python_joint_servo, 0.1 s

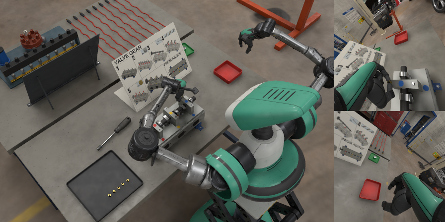R joints 125 87 -90 114 -102 85 -140, 472 -400 252, -1 0 -100, 97 -26 -1, 22, tips 15 21 124, 16 72 125, 6 44 74, -10 40 66, -21 39 60. L joints 122 36 -108 103 104 -46 7, 502 -5 154, -1 0 -100, -54 84 1, 0, tips 17 -35 106, 19 -56 108, 7 -45 63, -10 -42 56, -22 -41 51. Torso joints 227. Base. Camera -257 697 1404, 47 -38 -80, -65 -76 -2
right.servo_j([2.178, 1.513, -1.579, 1.986, -1.786, 1.492, -2.439])
right.gripper.move(0.022)
right.move_thumb(0.015, 0.021, 0.124)
right.move_index(0.016, 0.072, 0.125)
right.move_middle(0.006, 0.044, 0.074)
right.move_ring(-0.010, 0.040, 0.066)
right.move_little(-0.021, 0.039, 0.060)
left.servo_j([2.129, 0.620, -1.891, 1.797, 1.812, -0.799, 0.130])
left.gripper.move(0.000)
left.move_thumb(0.017, -0.035, 0.106)
left.move_index(0.019, -0.056, 0.108)
left.move_middle(0.007, -0.045, 0.063)
left.move_ring(-0.010, -0.042, 0.056)
left.move_little(-0.022, -0.041, 0.051)
torso.move(0.227)
base.move(0.000, 0.000, 0.000)

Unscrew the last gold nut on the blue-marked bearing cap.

right.servo_j([2.179, 1.514, -1.578, 1.986, -1.786, 1.493, -2.440])
right.move_index(0.016, 0.073, 0.125)
left.servo_j([2.298, 0.552, -2.034, 1.905, 1.543, -0.795, 0.795])
left.move_thumb(0.018, -0.042, 0.103)
left.move_index(0.020, -0.049, 0.104)
left.move_middle(0.007, -0.044, 0.064)
left.move_ring(-0.010, -0.043, 0.056)
left.move_little(-0.021, -0.041, 0.051)
